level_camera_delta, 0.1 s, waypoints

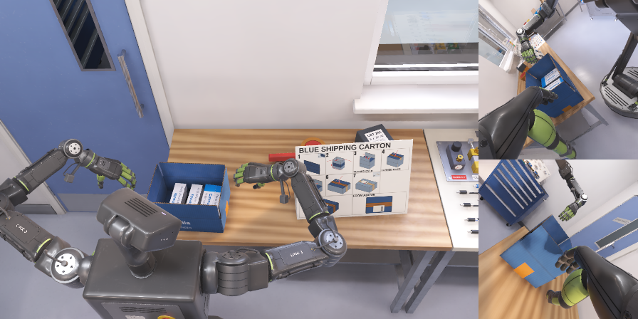R -65 1339 929, -34 90 28, -93 -36 3, 49, tips 15 15 124, 21 78 125, 4 79 125, -13 79 122, -28 82 109. L -535 1293 912, 0 100 0, -100 0 10, 96, tips 15 12 123, 21 -106 124, 4 -106 126, -13 -107 122, -28 -105 102. Base. Camera 2331, -5 79 62, 100 7 0

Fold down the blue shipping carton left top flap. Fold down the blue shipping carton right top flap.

R496505501500500500547t500474500i500524500m500526501r500524500l501519495 L554501493t500499500i500500500m500500500r500500500l500500501 B500501500
